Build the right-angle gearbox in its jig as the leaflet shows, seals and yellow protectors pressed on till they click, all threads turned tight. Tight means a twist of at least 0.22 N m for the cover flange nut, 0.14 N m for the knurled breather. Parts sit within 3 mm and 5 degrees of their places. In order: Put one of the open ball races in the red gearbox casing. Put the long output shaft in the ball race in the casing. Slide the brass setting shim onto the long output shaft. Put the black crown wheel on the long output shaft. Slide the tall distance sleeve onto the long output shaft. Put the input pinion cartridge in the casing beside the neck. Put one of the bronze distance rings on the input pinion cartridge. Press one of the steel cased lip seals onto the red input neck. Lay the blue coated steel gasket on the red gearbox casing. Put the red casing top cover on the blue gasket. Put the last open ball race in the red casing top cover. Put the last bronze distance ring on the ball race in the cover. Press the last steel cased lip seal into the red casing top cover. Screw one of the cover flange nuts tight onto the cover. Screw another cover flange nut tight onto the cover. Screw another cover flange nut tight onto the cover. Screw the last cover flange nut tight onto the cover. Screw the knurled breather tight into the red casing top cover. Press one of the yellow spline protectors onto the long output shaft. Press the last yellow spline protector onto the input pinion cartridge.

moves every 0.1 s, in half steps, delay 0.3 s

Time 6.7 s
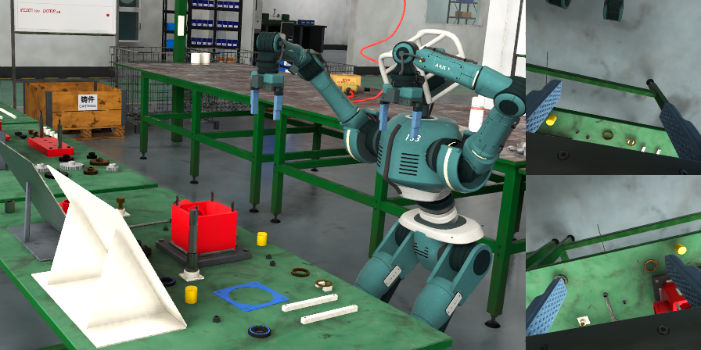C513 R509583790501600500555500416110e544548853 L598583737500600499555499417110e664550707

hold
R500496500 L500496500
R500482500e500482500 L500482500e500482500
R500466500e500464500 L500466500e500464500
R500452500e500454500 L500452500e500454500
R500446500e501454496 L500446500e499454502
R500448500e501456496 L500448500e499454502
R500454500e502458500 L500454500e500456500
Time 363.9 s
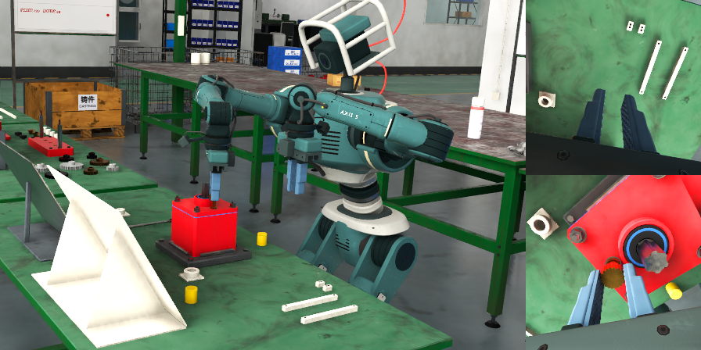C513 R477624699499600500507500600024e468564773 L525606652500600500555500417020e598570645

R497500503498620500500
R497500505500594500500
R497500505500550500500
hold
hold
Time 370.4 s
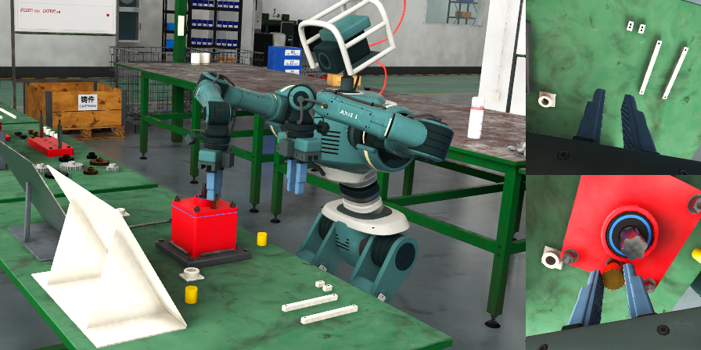C513 R477624699499600499537501593024e468563774 L525606652500600500555500417020e598570645

R499500502500566500500
R500500502500542500500
R500500502500518500500
hold
hold
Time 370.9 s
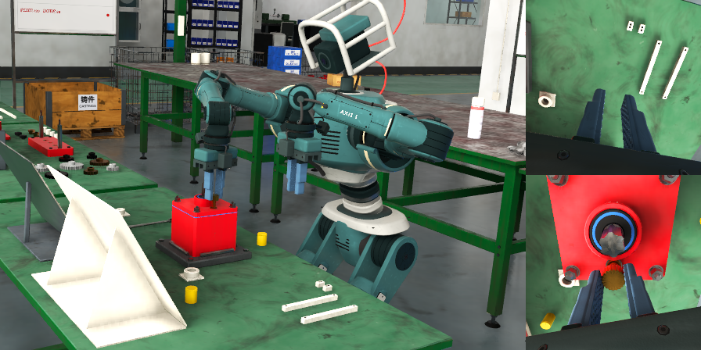C513 R477624699499600499573501568024e469561774 L525606652500600500555500417020e598570645

hold
hold
R500500502500500500510
R500500502500500500507
R500500500
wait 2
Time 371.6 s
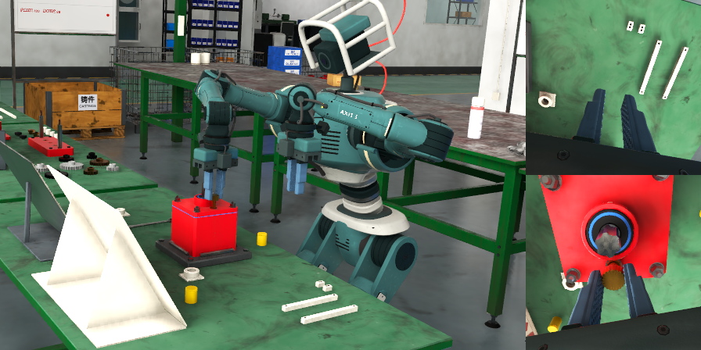C513 R477624699499600500574501567031e469561774 L525606652500600500555500417020e598570645

hold
R500486500 L486508495500500502524
R500470500500494500500 L471516490499500504500
R499446502500464500500 L446530482496500507500
R496428509500428500500 L426542474492500510500
R488420521500404500500 L410554466491500514500
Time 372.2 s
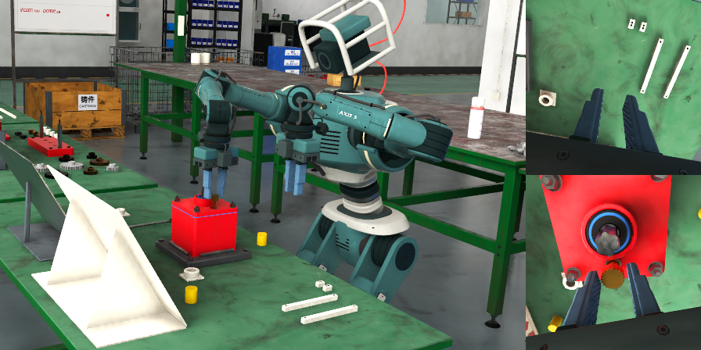C513 R477621699499600499573501568031e469560774 L522608651498600500555500417032e596570645

R484426537502394500500 L401560462490498517500e441512503
R479438550502390501500 L396566460490498517500e438514506
R473450562502388501500 L397568462488500517500
R467464571502386500500 L399572462488500517500
R466474576502386500500 L405576463488500517500
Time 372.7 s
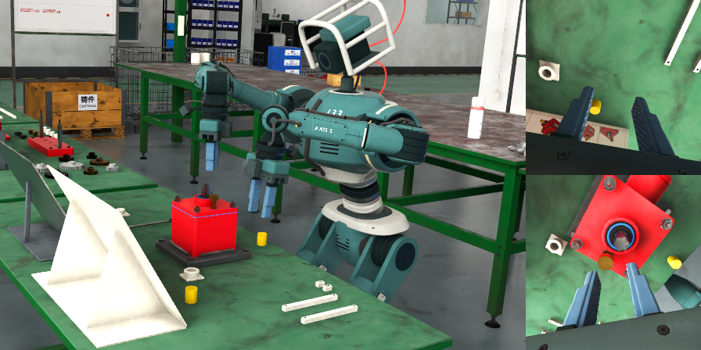C513 R474602706499600499500501600031e467555781 L499622642487599492556500417044e582573645

R465484578500388500500 L418574466490500517500
R465490580500388500500 L436568472491500514500
R464498582502388501500 L459552481494500512500
R465502580502388501500e482520574 L477534489496500507500
R467504578502388500500e486522573 L490516494
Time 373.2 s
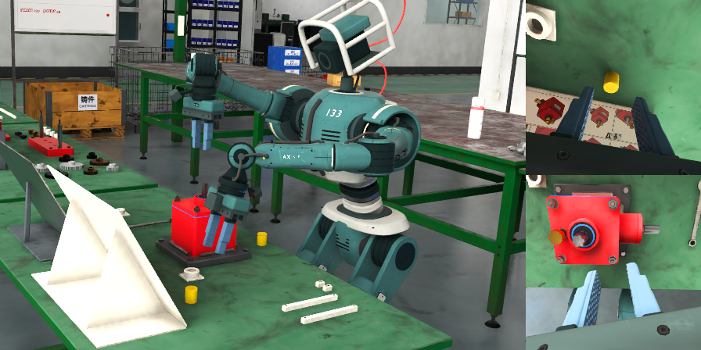C513 R464596726500600499414500552031e458557800 L477641633475595483555500417044e566583648

R465508580502388500500e493512578
R463512580500388500500e498510579
R465512578500388500500e501516574
R465516578502388500500 Le502492500
R465518578502388501500
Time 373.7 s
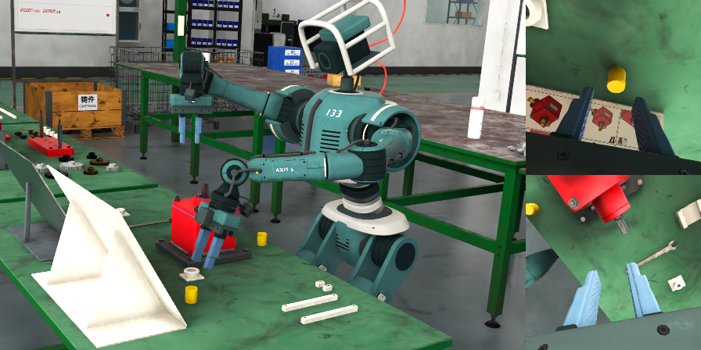C513 R455597747500600499411500454031e455562820 L474646631472594481555500417044e564585649

R465520578500388500500
R465522578500388500500
R464522576500388500500
R468522573500394502500
R474518557502414501500
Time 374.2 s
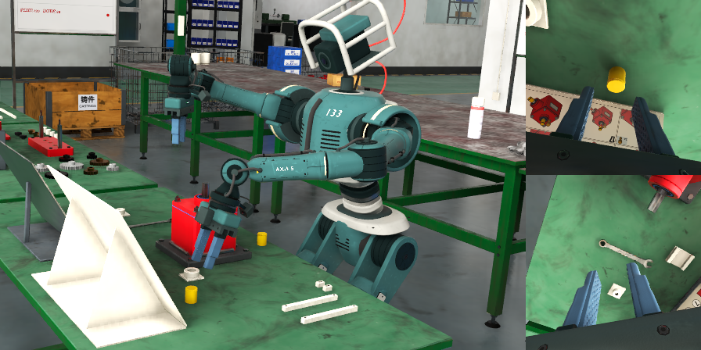C513 R445602768500600500492500400031e456570839 L474646631472594481555500417044e564584649

R482514539502440501500
R492506518500470500500
R497502507500490500500
hold
hold
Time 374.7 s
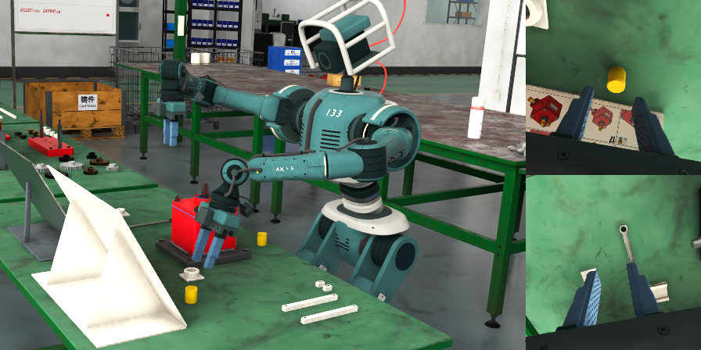C513 R439606781500600500555500416031e460575849 L474646631472594481555500417044e564584649

L494514493
L489532488
L483558481
L479572478500500502500
L481566482
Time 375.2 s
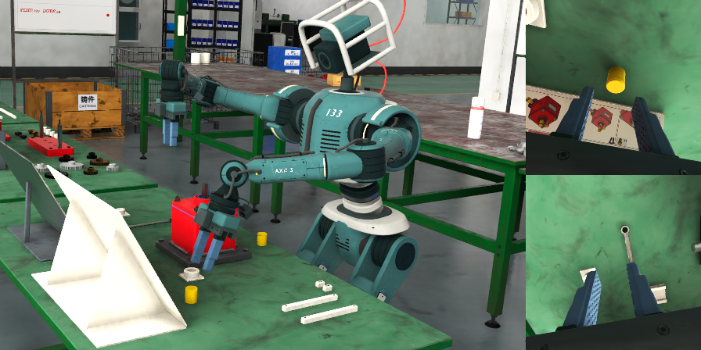C513 R439606781500600500555500417031e460575849 L473649630472594481555500417044e563586650

L485546489
L492522494
L498508499
hold
hold
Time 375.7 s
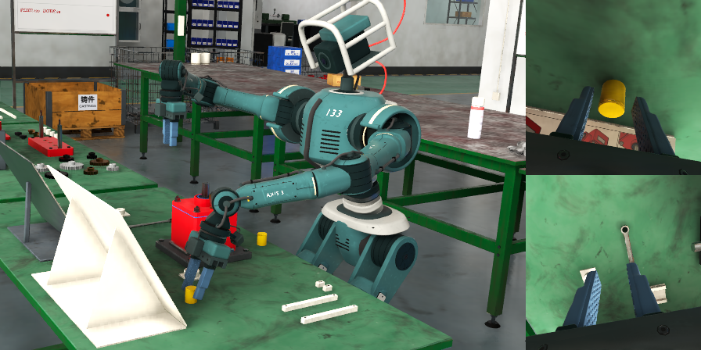C513 R439606781500600500555500417031e460575849 L469663627471594482555501417044e557594654

L500500500500500500460
L500500500500500500460
L500500500500500500460
hold
hold
hold
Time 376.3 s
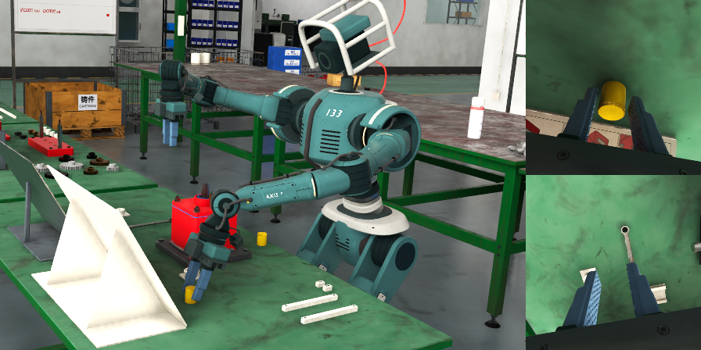C513 R439606781500600500555500417031e460575849 L469663626471594481555500417031e557594654

L500498500
L500486500
L499472504500502500500
L501452522500512498500
L502436543501522496500e516462490
L501424567501530496500e512454489
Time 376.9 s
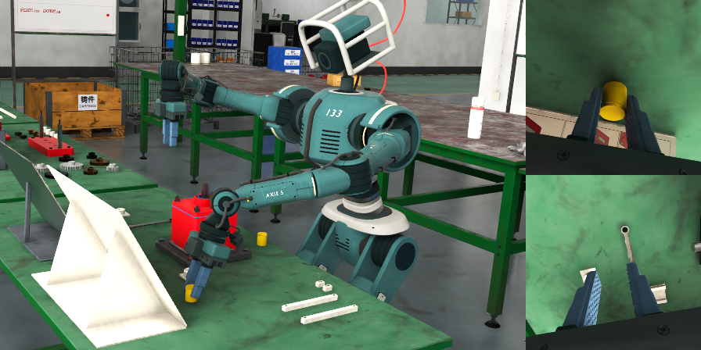C513 R439606781500600500555500417031e460575849 L469660627471594482555500416025e557593653

Re502494501 L502418586501536496500
L504420596501538496500
L502420598501538496500
L503424602501538498500
L502426604501538498500
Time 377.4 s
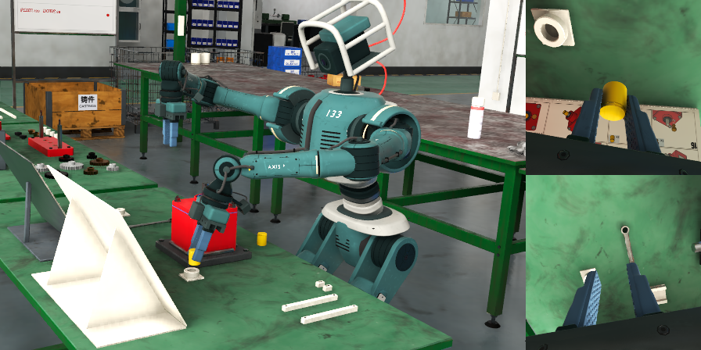C513 R439606781500600500555500417031e460574849 L469641645470595490530499405025e561582651

L504428604502538500500
L502430606502538500500e484466512
L502432606502538500500e481466515
L503432608502538501500e474464520
L503436608500536502500e472470523
